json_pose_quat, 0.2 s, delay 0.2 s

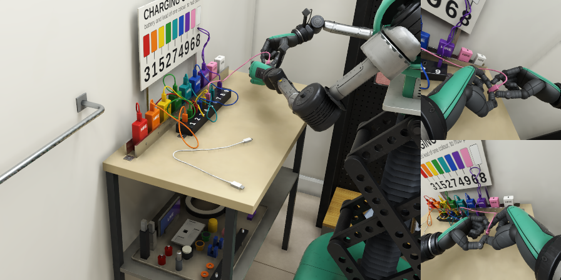R 483 -210 119, 6 77 -63, 100 -7 2, 9, tips 15 29 124, 15 64 126, 6 43 74, -10 40 66, -21 39 59. L 484 -206 98, -2 -95 -31, -100 3 -3, 3, tips 17 -33 107, 19 -57 108, 6 -45 63, -10 -43 56, -22 -41 51. Base. Camera 28 1398 744, 33 -80 -50, -92 -40 4
{"right": {"position": [0.483, -0.210, 0.119], "rotation": [0.285, -0.657, -0.621, -0.319], "gripper": 0.009, "thumb": [0.015, 0.029, 0.124], "index": [0.015, 0.064, 0.126], "middle": [0.006, 0.043, 0.074], "ring": [-0.010, 0.040, 0.066], "little": [-0.021, 0.039, 0.059]}, "left": {"position": [0.484, -0.206, 0.098], "rotation": [0.416, 0.555, -0.587, 0.418], "gripper": 0.003, "thumb": [0.017, -0.033, 0.107], "index": [0.019, -0.057, 0.108], "middle": [0.006, -0.045, 0.063], "ring": [-0.010, -0.043, 0.056], "little": [-0.022, -0.041, 0.051]}, "base": [0.000, 0.000, 0.000]}

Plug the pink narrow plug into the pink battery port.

{"right": {"position": [0.484, -0.208, 0.120], "index": [0.015, 0.064, 0.125], "middle": [0.006, 0.043, 0.075]}, "left": {"position": [0.485, -0.205, 0.098], "rotation": [0.415, 0.555, -0.586, 0.419], "gripper": 0.000, "thumb": [0.017, -0.037, 0.105], "index": [0.019, -0.053, 0.105], "middle": [0.006, -0.045, 0.064], "ring": [-0.011, -0.042, 0.056], "little": [-0.021, -0.041, 0.052]}}
